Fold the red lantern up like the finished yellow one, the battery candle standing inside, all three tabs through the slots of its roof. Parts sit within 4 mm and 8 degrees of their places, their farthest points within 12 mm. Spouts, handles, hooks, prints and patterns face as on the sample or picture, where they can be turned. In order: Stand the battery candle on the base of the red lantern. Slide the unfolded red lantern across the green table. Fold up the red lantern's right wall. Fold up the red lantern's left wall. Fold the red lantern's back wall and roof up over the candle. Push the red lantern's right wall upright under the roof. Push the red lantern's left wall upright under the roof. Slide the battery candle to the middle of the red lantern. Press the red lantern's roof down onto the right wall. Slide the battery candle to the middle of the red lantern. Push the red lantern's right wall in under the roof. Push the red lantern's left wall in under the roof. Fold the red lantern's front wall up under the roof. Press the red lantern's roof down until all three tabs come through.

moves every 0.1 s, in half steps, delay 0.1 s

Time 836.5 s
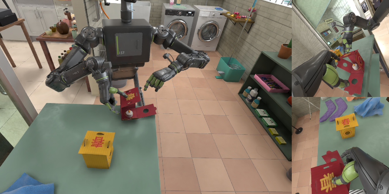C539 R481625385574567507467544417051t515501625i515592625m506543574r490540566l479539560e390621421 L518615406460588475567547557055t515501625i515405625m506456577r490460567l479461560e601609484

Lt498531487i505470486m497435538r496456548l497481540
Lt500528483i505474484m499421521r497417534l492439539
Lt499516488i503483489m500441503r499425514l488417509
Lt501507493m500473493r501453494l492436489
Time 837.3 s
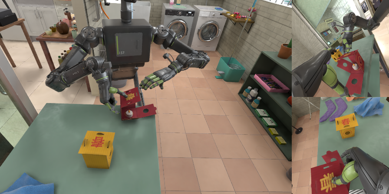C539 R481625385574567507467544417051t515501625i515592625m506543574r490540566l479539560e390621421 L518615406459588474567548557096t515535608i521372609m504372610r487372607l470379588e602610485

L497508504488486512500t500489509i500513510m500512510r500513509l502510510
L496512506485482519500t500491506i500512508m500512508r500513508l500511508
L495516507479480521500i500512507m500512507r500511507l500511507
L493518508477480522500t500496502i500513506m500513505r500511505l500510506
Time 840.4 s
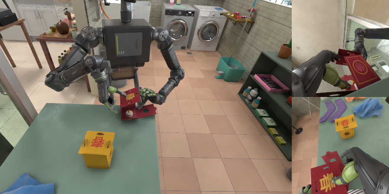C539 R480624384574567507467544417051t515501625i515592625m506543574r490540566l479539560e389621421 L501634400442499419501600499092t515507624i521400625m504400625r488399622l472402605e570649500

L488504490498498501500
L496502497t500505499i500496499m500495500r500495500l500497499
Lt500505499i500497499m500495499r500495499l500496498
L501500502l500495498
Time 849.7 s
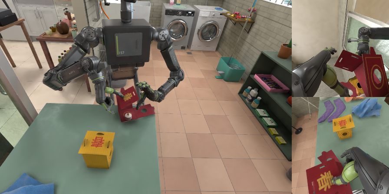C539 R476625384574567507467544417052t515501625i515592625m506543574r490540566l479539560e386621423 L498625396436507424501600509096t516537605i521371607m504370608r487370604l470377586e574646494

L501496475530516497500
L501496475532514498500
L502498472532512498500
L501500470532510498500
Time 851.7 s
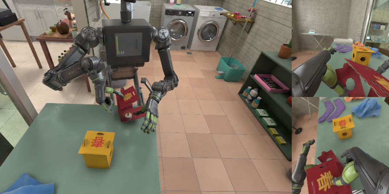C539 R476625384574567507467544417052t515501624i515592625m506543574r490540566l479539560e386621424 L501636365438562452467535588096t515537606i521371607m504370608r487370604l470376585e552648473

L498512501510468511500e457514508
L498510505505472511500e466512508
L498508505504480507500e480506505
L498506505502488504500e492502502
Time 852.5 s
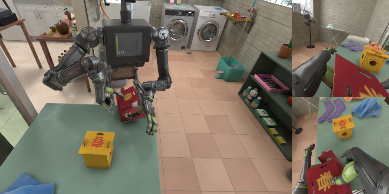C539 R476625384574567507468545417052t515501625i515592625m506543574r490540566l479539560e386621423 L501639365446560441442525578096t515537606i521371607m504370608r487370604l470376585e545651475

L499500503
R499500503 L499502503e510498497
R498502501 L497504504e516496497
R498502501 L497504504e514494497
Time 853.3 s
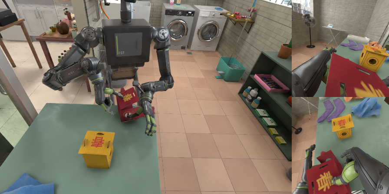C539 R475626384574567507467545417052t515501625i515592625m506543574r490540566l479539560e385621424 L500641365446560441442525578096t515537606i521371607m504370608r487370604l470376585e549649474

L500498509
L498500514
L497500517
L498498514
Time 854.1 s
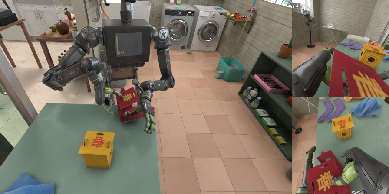C539 R475626384574567507467545417051t515501624i515592625m506543574r490540566l479539560e385621424 L499641368447560441442525578096t516536606i521371607m504370608r487370604l470376585e550650476

Lt498500500
L501498506
L500498509
L499498512
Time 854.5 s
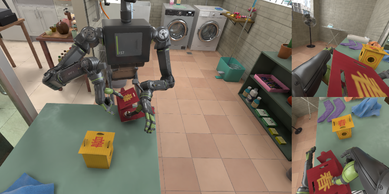C539 R476626384574567507467545417051t515502625i515592625m506543574r490540566l479539560e385621424 L499641369446560441442525578096t515536607i521371607m504370608r487370604l470376585e550650476

L498500514
L499500512t499501499
Rt500499500 L500500509
hold
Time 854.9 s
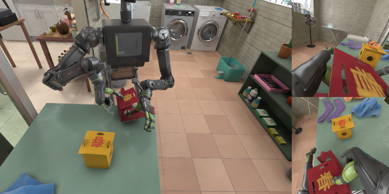C539 R475626384574567507467545417051t515502625i515592625m506543574r490540566l479539560e385621424 L499642371446560441442525578096t516536606i521371607m504370608r487370604l470376585e550651478

hold
hold
L501494502t497501500
L503490501
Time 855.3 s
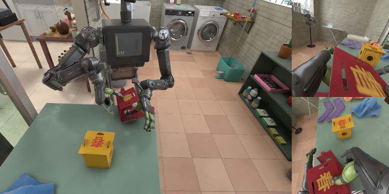C539 R476626384574567507467545417052t515501625i515592625m506543574r490540566l479539560e385621424 L499641371446560441442525578096t516536606i521371607m504370608r487370604l470376585e550651478

L509486500e519490489
Rt500500499 L518482500e532486489
L534480510503502501500t500499500e539486498
L546482522507502501500e546486508
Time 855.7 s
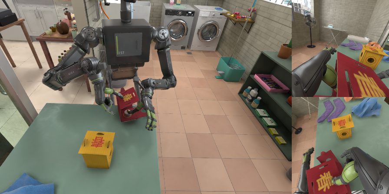C539 R475626384574567507468545417052t515501624i515592625m506543574r490540566l479539560e385621424 L502638372446561441442524578096t513537606i521371607m504370608r487370604l470376585e556648476

L550488538511504499500t501499500e554486516
Rt500501500 L544494554517504498500t502500500e554484520
L526496567524506499500
L506496575526506498500
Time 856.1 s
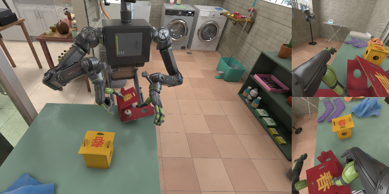C539 R476626384574567507468544417051t515501624i515592625m506543574r490540566l479539560e385621424 L511637383445568451445514582096t515536606i521371607m504370608r487370604l470376585e567645480

L490502579528506498500
Rt499500501 L480506577528506498500
L474506570528508498500
L474506564526508498500e496498487
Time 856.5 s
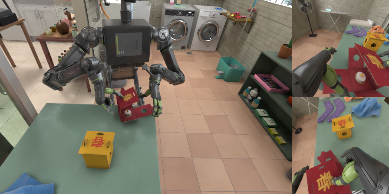C539 R476626384574567507467545417052t515501624i515592625m506543574r490540566l479539560e385621424 L508639400444577468448498586096t515536606i521371607m504370608r487370604l470376585e568645481

L478506551524506499500e504490480
L485504537520504499500e503490479
L492500520511502499500e498494487
hold
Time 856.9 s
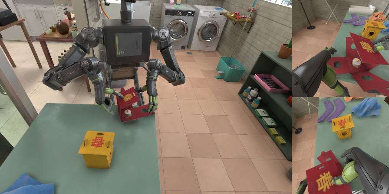C539 R476626384574567507467545417052t515501625i515592625m506543574r490540566l479539560e385621424 L504640408444581481451486586096t515536606i521371607m504370608r487370604l470376585e568644478

hold
hold
Li500501501m500501500
Rt500501499 Lt500495505i498506506m500520507r500509505l499500500
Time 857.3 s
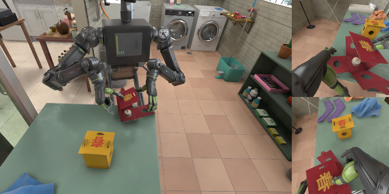C539 R476626384574567507467545417052t515501625i515592625m506543574r490540566l479539560e385621424 L504640408444581481451486586096t515536606i521371607m504370608r487370604l470376585e568644478

Lt502488510i496514512m500556503r500542511l501520516
Lt501481514i495520514m502578478r501580489l505558518
Lt500481512i496519511m502564462r502577465l509580489
Lt501487507i498512506r505547456l508564458
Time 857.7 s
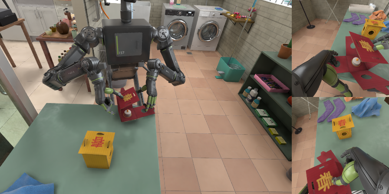C539 R476626384574567507467545417051t515502624i515592625m506543574r490540566l479539560e385621424 L504640408444581481451486586086t516519620i516389621m505447593r487446598l473433605e568644478

Lt500493503l505528458
Rt500500501 Lt499498501m500502494l501504481
Lm500501497r500500494l501500494
Ll500500496
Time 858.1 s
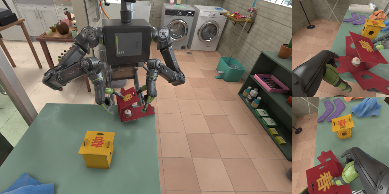C539 R476626384574567507467544417051t515501624i515592625m506543574r490540566l479539560e385621424 L504640408444581481451486586073t515513623i515394624m506456576r490460570l479462563e568644478

L494504501r500500498l500499497
L482512495503500501500r500500499
L471518492
L468518489r500500499
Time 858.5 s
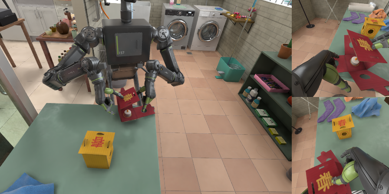C539 R476626384574567507467544417051t515501625i515592625m506543574r490540566l479539560e385621424 L500643407444581482451485586072t515513623i515394624m506457575r490460567l478461560e565645477

L471516492
L484512495
L493508499
L498508501
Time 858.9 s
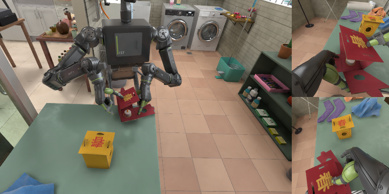C539 R476626384574567507467545417051t515501625i515592625m506543574r490540566l479539560e385621424 L496646405444581482451485586072t515513623i515394624m506457575r490460566l478461560e561646476

L501506502t500498501i500502501
L504502498501498502500
L503500496504498505500t500495502i499503501m500500499
L505498496507498505500t500485503i499512503m501500497r500500498l501500498
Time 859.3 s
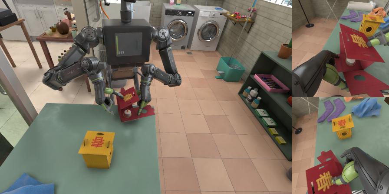C539 R476626384574567507467544417051t515501625i515592625m506543574r490540566l479539560e385621424 L496646405443580482450484585069t515510624i516396625m506457575r490460566l478461560e561646477

L505500496507498505500t500476504i499522504r500500497l501500497
R500496500 L502500495507498505500t501469503i500531504m500500497
L501500497509498505500t502465498i501539500m500500497r500500497l501500497
R498494501 L504500498508496507500t502474496m500500497r500500497
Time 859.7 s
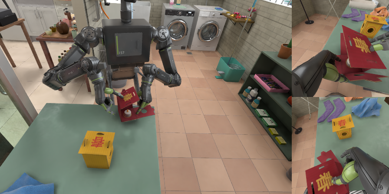C539 R475625384574567507468544417051t515501625i515592625m506543574r490540566l479539560e385621424 L497646403441579484449478583023t516479628i516425629m506457571r490460563l479461557e561646475

L505498496506496508500t501480495i501521496m500500497l500500498
R499494503 L505496496506496508500t501491496i501509496m500500497r500500497l500500498
L505496496504494507500t499537500i498465499m500500505r500499504l500500504
L505496497504494507500t499545500i498458499m500500503
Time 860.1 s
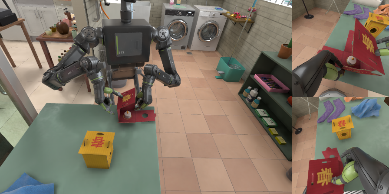C539 R475625384574567507467544417051t515501625i515592625m506543574r490540566l479539560e385620424 L497646402437576485448472580004t517467624i517439626m506457569r490460561l479461555e560646475

R501498502 L505496497504494507500t499537500i498465499
L505498497504494507500t499511499i499485498m500500503r500500502l500500502
L505502497504496507500i498492499m500500503
L505502497506496508500t500496501i499500500m500500502
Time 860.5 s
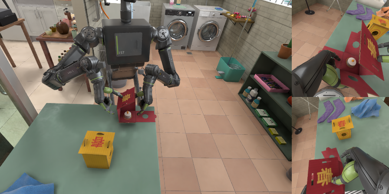C539 R475625384574567507467544417051t515501625i515592625m506543574r490540566l479539560e385620424 L498644401433572484447467578053t515501625i516409626m506457574r490459566l479461560e559647476

L505502497505496506500t500493501i499506501m500500498r500500498l500500498
Lt501489501i500510500m500500497r500500497
R501498502 Lt500490500i499510500m500500497l501500497
Lt500493500m500500497r500500497l501499497
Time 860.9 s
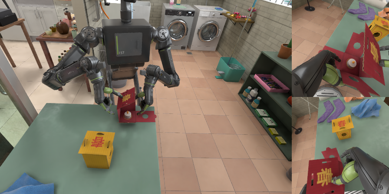C539 R475625384574567507468545417051t515501625i515592625m506543574r490540566l479539560e385620424 L498645401431571485446464576038t516491626i516419626m506457571r490460563l479461558e559647476

Lt500499500i500499500m500500497r500500497
Lt500502500i500494500m500500497l500500498
Lt500505500i500492500m500500497r500500497l500500498
R503500501 L501496502496508497500t500505499i500492500m500499498r499499498
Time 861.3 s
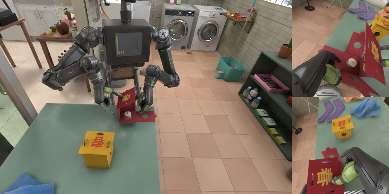C539 R475625384574567507468544417051t515501625i515592625m506543574r490540566l479539560e385620424 L498645401431571485446464576039t515491625i516418626m506457568r491460560l479460555e559647476

R505502502 L500496500495514494500t500505499i500493499m500499500r499499500l500499500
R505502502 L501496497492516493500i500495499m500500502r500500502l500500502
R505502502 L499496498492518493500t500503500i499497500m500500503
L501496497491520491500i500497500m500501503r500500502l501501502
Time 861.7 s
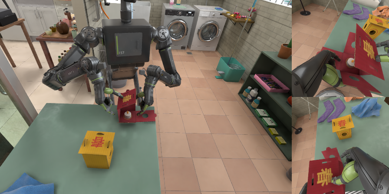C539 R476626384574567507468545417052t515501625i515592625m506543574r490540566l479539560e385621424 L498644400433574489454471584047t515496625i516411625m506456569r490459561l479460555e561645475

L502496495490520489500t500504500i500496500m500500504r500500502l500501503
Rt500500499 L504498494491518491500t500504500i500496500m500500505r500501503l500501503e521486492
L502498495493514495500r500501503
L501498497496508497500r500500502l500500502
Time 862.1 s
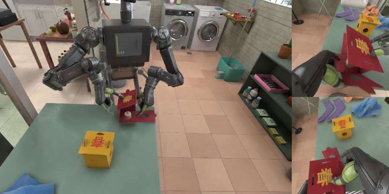C539 R476626384574567507467545417052t515501624i515592625m506543574r490540566l479539560e385621424 L499644399437578493464479591054t515500625i515406626m506456574r490460564l478461559e565643473

Lr500500502
hold
hold
hold
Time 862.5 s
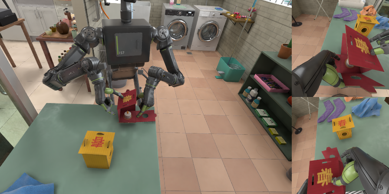C539 R476626384574567507467544417052t515501624i515592625m506543574r490540566l479539560e385621424 L499644399438578494465479591055t515501625i515406626m506456574r490460566l478461560e565643473

Rt500501501 L503500496496512495500
L505502491492522493500
L506504490492522493500
L505506491495518494500
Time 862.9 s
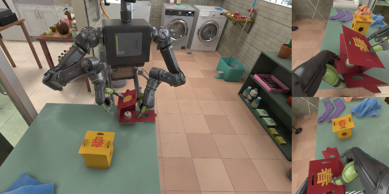C539 R476626384574567507467545417052t515501625i515592625m506543574r490540566l479539560e385621424 L499645397441581498476485596055t515501625i515406626m506456574r490460566l478461560e568641472

L502508495
L502508499
L501508502504500503500t500497500i500502500m500500499
L500504500510498506500t500491501i500507501m500500497r500499498l501500498
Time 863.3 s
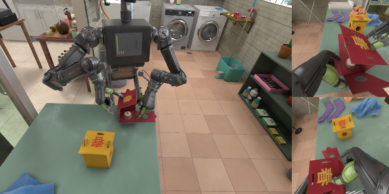C539 R476626384574567507467544417051t515502625i515592625m506543574r490540566l479539560e385621424 L500646396441581500480486597054t515500625i516407626m506456574r490460566l478461560e569640472

L499502498515496508500t500487501i499512501r500500497
L499500498518496509500t500492500i499509500m500500497l501500497
L500500500519496511500t500499500i499504500m500500497r500500497
L502498499519496511500t500504500i499498500m500500497r500500497l500500497
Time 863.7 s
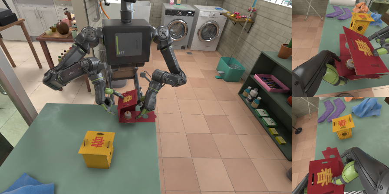C539 R476626384574567507467545417051t515501625i515592625m506543574r490540566l479539560e385621424 L500645395436576506479475594040t515491625i516415626m506456571r490460563l479461557e567640470

Rt499500499 L501498502516496510500t500505500i499496500m500500497r500500497
L501498502513496509500t500505499i499495499r500499498l500499498
Li499495499m500501500r499499500l500499500
Lt500503499i499495499m500500502r499499501l500500501
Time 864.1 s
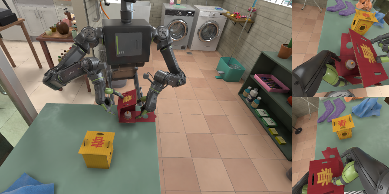C539 R476626384574567507467544417052t515501624i515592625m506543574r490540566l479539560e385621424 L500644395431572510478466592047t515496625i516413626m506456568r490459560l479460555e567639469

L501502502t500502500r500500502l500500502
Lt500502500i499495500m500500502r500500502
Rt500500501 Lm500500502r500500502l501500502
Lm500500502r500500502
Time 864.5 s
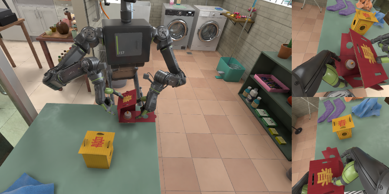C539 R476626384574567507467544417052t515501624i515592625m506543574r490540566l479539560e385621424 L500644395431572510478466592049t515499624i516412626m506457571r490459563l479460557e567639469

hold
L500502500504498500500m500500501
R501496502 L500502500506498499500t500501500i499494499m500500501r500500501
L500502500507500501500l500501501
R501494502 L502500499509500500500
